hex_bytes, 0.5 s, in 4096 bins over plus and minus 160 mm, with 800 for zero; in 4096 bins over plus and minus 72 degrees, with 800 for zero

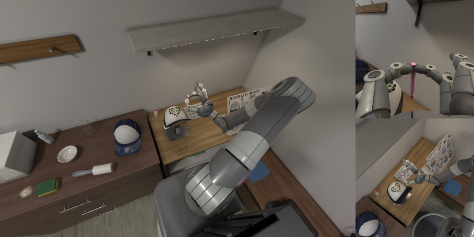R 69 620 642, -77 -24 60, 64 -20 74, 3, tips 0 -17 158, 30 94 176, 0 9 161, -30 95 177. Camera 1709, 0 80 60, 100 0 0

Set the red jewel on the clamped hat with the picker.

AE63C28449F783F814FFF800800800800800800800800800800800800
